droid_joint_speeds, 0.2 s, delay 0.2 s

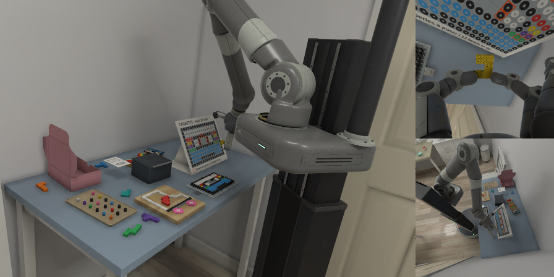R joints 60 48 -44 132 113 35 -94, -38 -487 123, -8 -41 -91, -51 -77 39, 21, tips 0 -25 158, 30 111 168, 0 20 161, -30 110 167. Torso joints 857. Base. Camera 564 683 527, -37 -88 -29, -93 35 13

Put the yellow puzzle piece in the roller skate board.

[-0.20, -0.09, 0.36, 0.30, 0.44, -0.04, 0.65, 0.96, 0.000, 0.000, 0.000, 0.000, 0.000, 0.000, 0.000, 0.000, 0.000, 0.000, 0.000, 0.000, 0.003, 0.000, 0.000, 0.00]
